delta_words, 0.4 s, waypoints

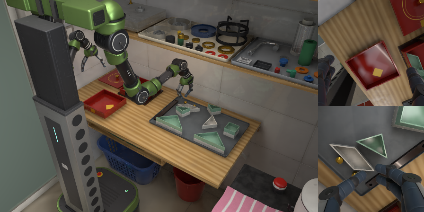R 154 1059 1568, -12 99 -5, -91 -13 -39, 15, tips 0 -17 145, 12 16 146, -12 16 146. L -446 931 1723, 0 100 0, 94 0 33, 126, tips 0 75 145, 12 -74 147, -12 -74 147. Base. Camera 1183, 0 59 81, 100 1 0

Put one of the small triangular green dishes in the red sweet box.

R right 181 down 24 near 46 tipaway 1 cw 9 tipright 2 close 1t500500500i500499500m500499500 L right 1 tipaway 0 B500500500
